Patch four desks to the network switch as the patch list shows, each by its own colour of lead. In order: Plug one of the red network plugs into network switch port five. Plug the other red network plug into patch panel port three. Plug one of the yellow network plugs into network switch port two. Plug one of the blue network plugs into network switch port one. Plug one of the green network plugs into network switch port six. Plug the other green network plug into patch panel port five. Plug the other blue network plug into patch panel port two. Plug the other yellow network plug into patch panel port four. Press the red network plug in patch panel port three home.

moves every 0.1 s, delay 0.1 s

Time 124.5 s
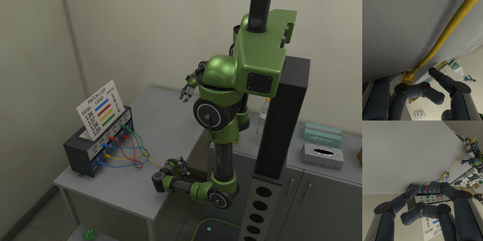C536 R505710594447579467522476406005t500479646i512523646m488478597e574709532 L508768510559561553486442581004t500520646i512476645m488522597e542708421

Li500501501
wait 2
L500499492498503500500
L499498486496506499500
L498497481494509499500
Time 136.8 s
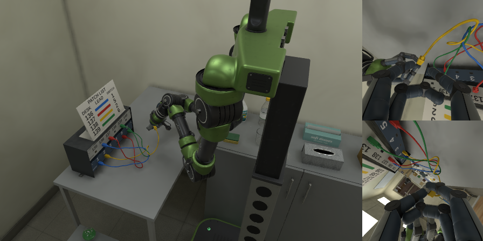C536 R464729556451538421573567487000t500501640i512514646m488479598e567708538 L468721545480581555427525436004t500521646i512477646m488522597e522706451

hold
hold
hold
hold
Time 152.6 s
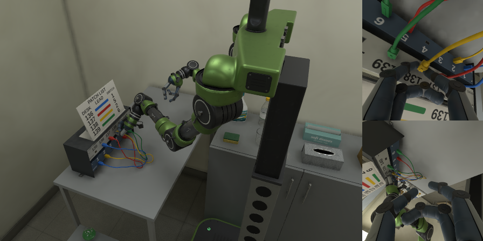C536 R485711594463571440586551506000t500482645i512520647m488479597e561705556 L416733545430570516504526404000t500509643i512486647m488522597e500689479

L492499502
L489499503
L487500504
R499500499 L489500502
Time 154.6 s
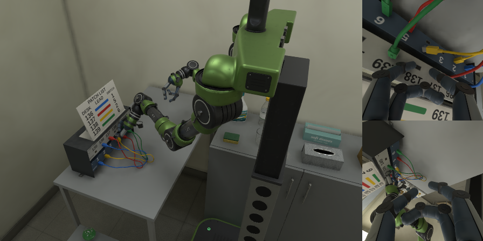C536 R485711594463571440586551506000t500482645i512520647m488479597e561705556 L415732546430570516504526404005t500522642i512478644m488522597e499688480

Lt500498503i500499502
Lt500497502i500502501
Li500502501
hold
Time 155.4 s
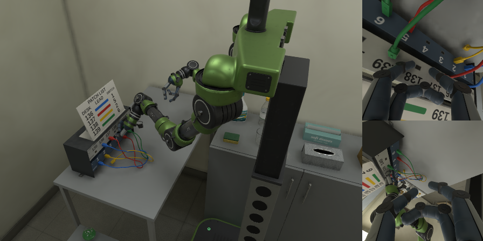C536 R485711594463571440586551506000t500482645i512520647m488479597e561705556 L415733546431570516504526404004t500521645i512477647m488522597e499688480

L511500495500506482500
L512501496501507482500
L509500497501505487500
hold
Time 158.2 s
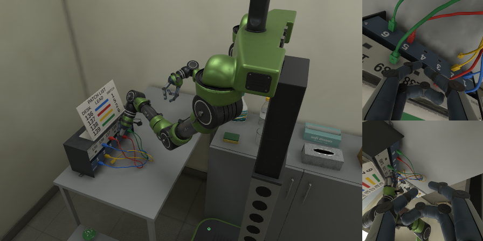C536 R485711594463571440586551506000t500482645i512520647m488479597e561705556 L417733545450584521502525403000t500511645i512490647m488522597e495687480

L496499500
L499499499
L505499497
L510499494
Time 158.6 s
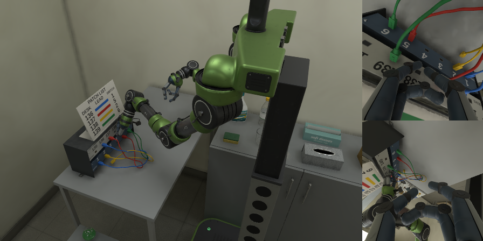C536 R485711594463571440586551506000t500482645i512520647m488479597e561705556 L416733546450584521502525403000t500511645i512490647m488522597e494685481

L510499494
hold
hold
hold
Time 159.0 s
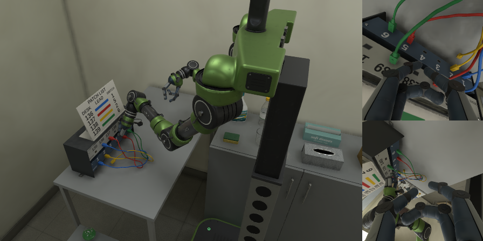C536 R485711594463571440586551506000t500482645i512520647m488479597e561705556 L418733545450584521502526403000t500511645i512490647m488522597e496687479

hold
L501499499t500510500i500489499
hold
Li500488500
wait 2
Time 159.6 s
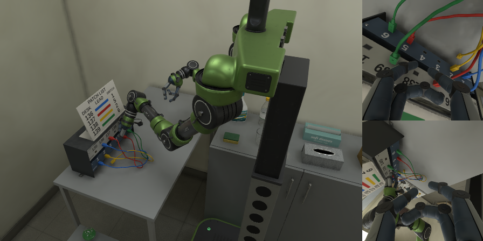C536 R485711594463571440586551506000t500482645i512520647m488479597e561705556 L419733545450584521502525403001t500520645i512481646m488522597e496687479

hold
hold
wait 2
R489501486509489511500 L511492492501500501500
R477504473517479522500 L521485482503502502500
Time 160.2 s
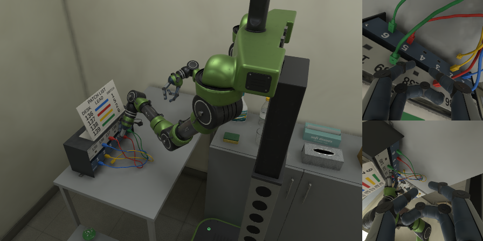C536 R485711594463571440586551507000t500482645i512520647m488479597e561705556 L419733545450584521502525403004t500521645i512478647m488522597e496687479

R467506462523471530500 L527480465503507503500
R465506459525469532500 L527479448503512503500
R464506458526469532500 L521481436500516500500
R464506459527469531500 L515484429496518497500
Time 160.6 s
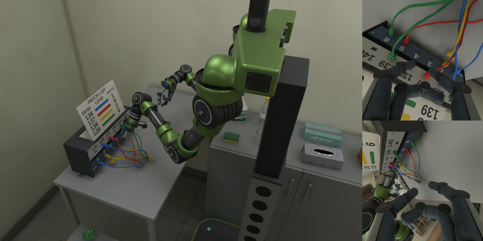C536 R474714583458573447558567547000t500482645i512520647m488479597e558705554 L427727533450582528492529404004t500521645i512477647m488522597e503696468

R465506460528469531500 L510486427495520496500
R466506462528469532500 L508488427495521496500
R467506463528471533500 L508488427497521498500
R469506464529472534500 L509487427498520500500
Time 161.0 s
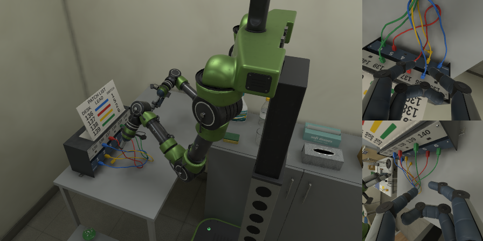C536 R461716570449573454511558581000t500482645i512520647m488479597e553704552 L430723510461585535471525408004t500521645i512477647m488522597e511704451

R471505464529474534500 L510487427500520501500
R471505465530475535500 L510487427501520501500
R469507464532476532500 L509488427501520502500
R466510463534475529500 L509488428501520503500
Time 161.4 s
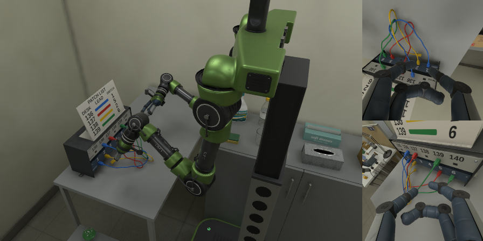C536 R450718559435565461467522592000t500482645i512520647m488479597e550704549 L433718485470585544450525417004t500521645i512477647m488522597e520708437

R463515461536475522500 L509488428502520503500
R461520461536474516500 L509488429503520504500
R460525463535475508500 L509488428503520504500
R462528467532477503500 L509488429503519505500
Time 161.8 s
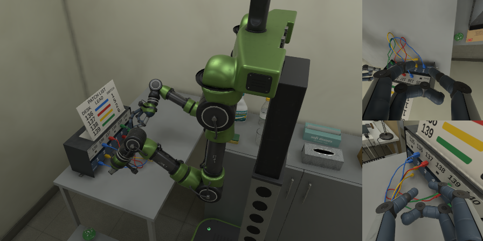C536 R437724547430563467442475577000t500482645i512520647m488479597e545703545 L435714462479582552431526432004t500521645i512477647m488522597e530709430

R465531471528480501500 L509489434503518505500
R469533475523483502500 L508490442503516504500
R476536480514488502500 L506493461502511503500
R482537484 L504496479
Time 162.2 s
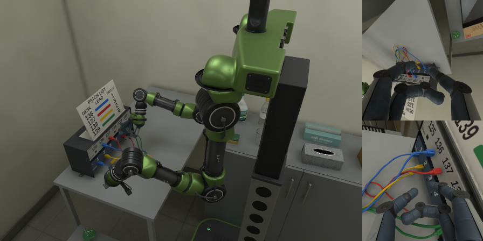C536 R425735537435571472427454550000t500482645i512520647m488479597e533699542 L437711440486579559418525448004t500521645i512477647m488522597e531709430

R486537488500497500500
R488536491497499500500
R490532492495500500500 L502499501500500500500
R491529491495500500500 L501499501
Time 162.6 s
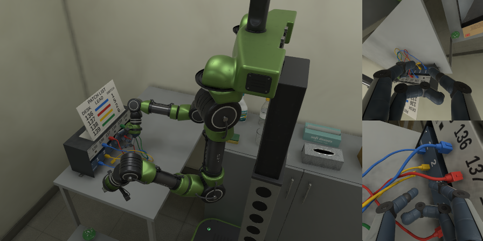C536 R419748533437571470425453547000t500482645i512520647m488479597e527696541 L438710437487579560416524451004t500521645i512477647m488522597e530709430

R492524490494500499500
R492520491495500499500
R496513494
R498506497498500500500
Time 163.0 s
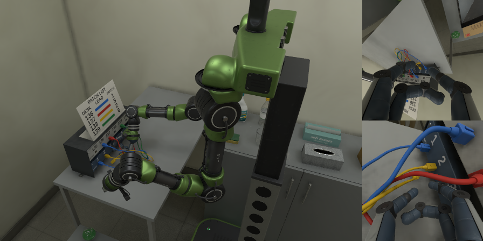C536 R416756530437570466425457549000t500482645i512520647m488479597e522693541 L437710437488579560416524451004t500521645i512477647m488522597e530709430

hold
R501499500
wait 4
R502499501 L502499502
hold
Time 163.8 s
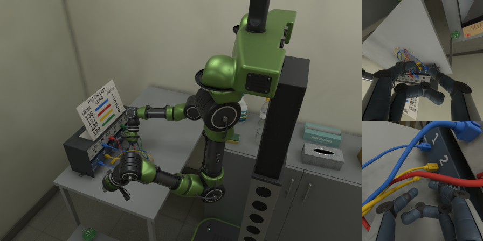C536 R416757529437569465425457550000t500482645i512520647m488479597e521691542 L437710437488579560416524451004t500521645i512477647m488522597e530709430

hold
hold
hold
R499504496498500500500
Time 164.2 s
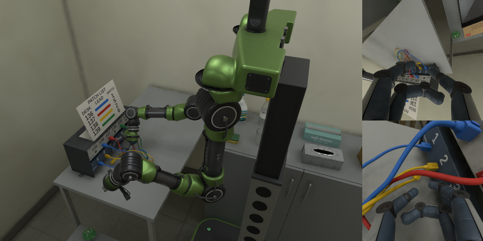C536 R416757529437569465425457550000t500482645i512520647m488479597e521692542 L438710437488579560416524451004t500521645i512477647m488522597e530709430

R497509492495500500500
R495511489493500500500
R495511488492500500500
R495509488491500500500
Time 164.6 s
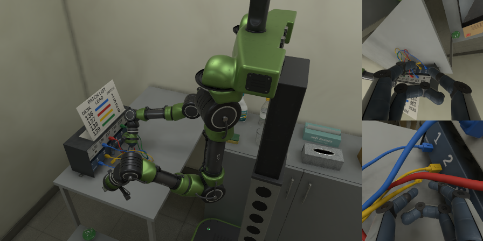C536 R415760527437567461425460552000t500482645i512520647m488479597e518690542 L438710437488579560416524451004t500521645i512477647m488522597e530709430

R496508489491501500500
R497505490491501500500
R498504491491501500500
R500502493
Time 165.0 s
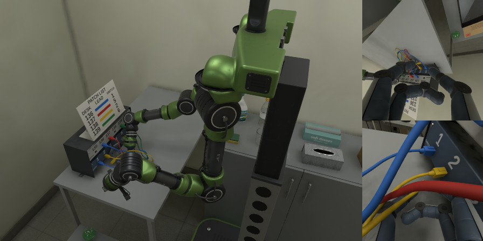C536 R413763523437563455425466557000t500482645i512520647m488479597e512684543 L438710437488579560416524451004t500521645i512477647m488522597e530709430

hold
hold
hold
hold
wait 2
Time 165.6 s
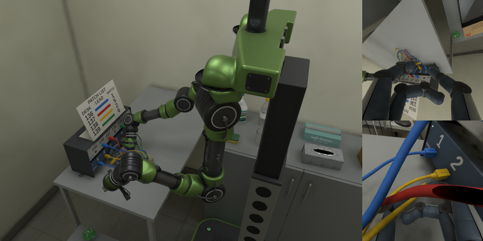C536 R412763521437561452425468558000t500483645i512520647m488479597e508681544 L438710437488579560416524451004t500521645i512477647m488522597e530709430

R502498501
hold
hold
hold
R502499500
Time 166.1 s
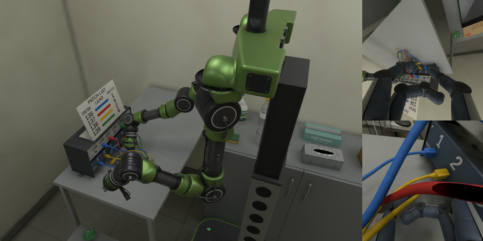C536 R412763522437561452425468558000t500483645i512520647m488479597e509681544 L438710437488579560416524451004t500521645i512477647m488522597e530709430

R501500499
hold
hold
hold
hold
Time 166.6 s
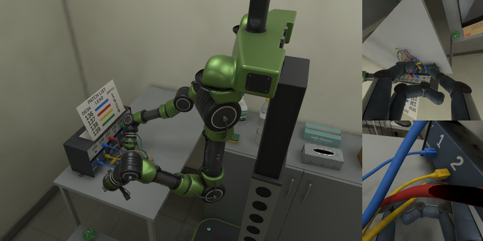C536 R412764521437561452425468558000t500483645i512520647m488479597e508680544 L438710437488579560416524451004t500521645i512477647m488522597e530709430

Rt500507500i500492500
Rt500511499i500480492
Ri500480492
Rt500510498i500481491
Rt500515496i500481491
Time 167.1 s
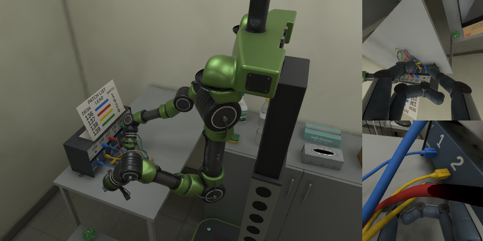C536 R412764521437561452425468558000t500487646i512512645m488479597e508680544 L438710437488579560416524451004t500521645i512477647m488522597e530709430

Rt500521492i500481490
Rt500524490
Rt500526486i500480490
Rt500526484
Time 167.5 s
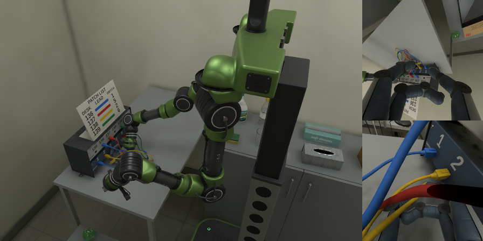C536 R412764521437561452425468558000t500492646i512515646m488479597e508680544 L438710437488579560416524451004t500521645i512477647m488522597e530709430

hold
hold
hold
hold
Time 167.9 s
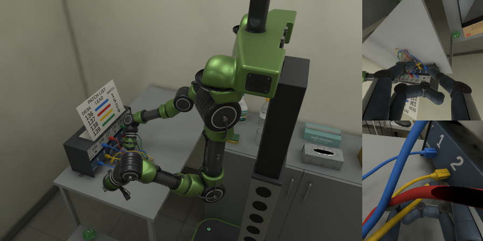C536 R412763521437561452425468558000t500498642i512520647m488479598e508680544 L438710437488579560416524451004t500521645i512477647m488522597e530709430

hold
hold
R504497505503500500500
R506494510508499500500
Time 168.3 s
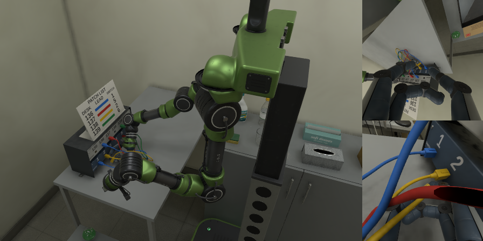C536 R412763521437561452425468558000t500498642i512521647m488479598e508680544 L438710437488579560416524451004t500521645i512477647m488522597e530709430

R508489515511499500500
R509485518513499500500
R512480518513500500500
R513475518512500501500
